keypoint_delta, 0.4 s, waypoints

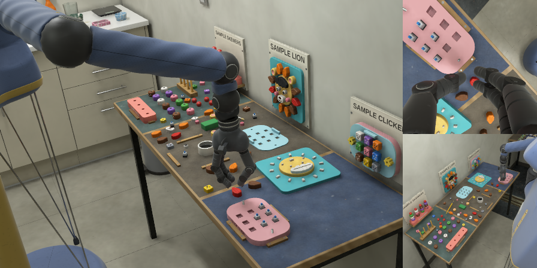R 5 846 1349, 1 100 -1, -91 1 41, 13, tips 0 -19 176, 15 17 178, -15 18 178. Base. Camera 1735, -5 45 89, 99 11 0

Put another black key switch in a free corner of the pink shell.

R427500641490501500503500505i500500500m500500500 B500500500
